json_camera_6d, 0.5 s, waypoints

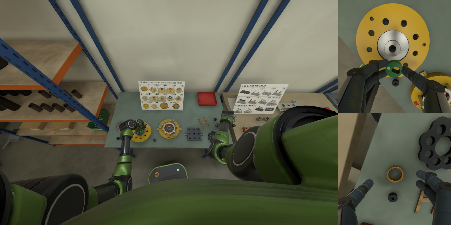R 485 105 1042, -2 51 86, -85 45 -28, 87, tips 0 -53 145, 12 52 147, -12 52 147. L -229 153 959, 0 50 86, 61 -69 40, 24, tips 0 21 144, 12 -20 146, -12 -20 146. Base. Head -11 60. Camera 1828, 0 -50 -87
{"right": {"position": [0.485, 0.105, 1.042], "rotation": [0.531, 0.737, -0.418, -0.847, 0.449, -0.285], "gripper": 0.087, "thumb": [0.000, -0.053, 0.145], "index": [0.012, 0.052, 0.147], "middle": [-0.012, 0.052, 0.147]}, "left": {"position": [-0.229, 0.153, 0.959], "rotation": [-0.792, -0.526, 0.309, 0.610, -0.685, 0.397], "gripper": 0.024, "thumb": [0.000, 0.021, 0.144], "index": [0.012, -0.020, 0.146], "middle": [-0.012, -0.020, 0.146]}, "base": [0.000, 0.000, 0.000], "head": [-0.186, 1.050]}

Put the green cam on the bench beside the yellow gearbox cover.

{"right": {"position": [0.485, 0.105, 1.041], "rotation": [0.531, 0.737, -0.418, -0.847, 0.449, -0.285], "gripper": 0.088, "thumb": [0.000, -0.052, 0.145], "index": [0.012, 0.052, 0.147], "middle": [-0.012, 0.052, 0.147]}, "left": {"position": [-0.369, 0.193, 0.963], "rotation": [-0.955, -0.257, 0.146, 0.296, -0.819, 0.491], "gripper": 0.009, "thumb": [0.000, -0.009, 0.129], "index": [0.012, 0.006, 0.135], "middle": [-0.012, 0.008, 0.133]}, "base": [0.000, 0.000, 0.000], "head": [-0.186, 1.050]}
